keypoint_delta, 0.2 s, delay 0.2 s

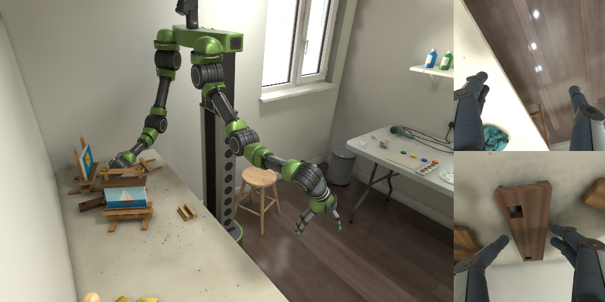R -638 923 1189, -37 90 -23, 52 0 -85, 67, tips 0 -42 145, 12 42 147, -12 42 147. L 336 709 743, 2 100 -3, 100 -2 10, 126, tips 0 75 145, 12 -74 147, -12 -74 147. Base. Camera 955, 1 47 88, 100 -1 0

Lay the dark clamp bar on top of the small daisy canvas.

R500514501498501503503501495t500498500i500500500m500501499 L500500500500501500500500500 B500500500
